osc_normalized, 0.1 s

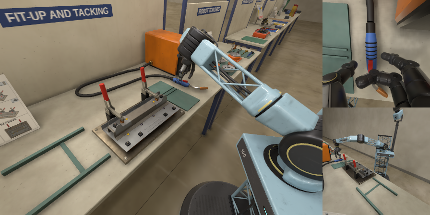R 359 -803 879, 4 4 -100, -55 -83 -6, 17, tips 0 -65 176, 30 21 178, 0 -25 119, -30 20 178. Base. Camera 472 284 1433, 4 -77 -64, -99 -10 5

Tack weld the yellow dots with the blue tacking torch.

[-0.003, -0.003, -0.018, -0.012, 0.014, -0.011, 0.79, 0.000, 0.000, 0.000, 0.000, 0.000, 0.000, 0.000, 0.000, 0.000, 0.000, 0.000, 0.000, 0.000, 0.000, 0.000]
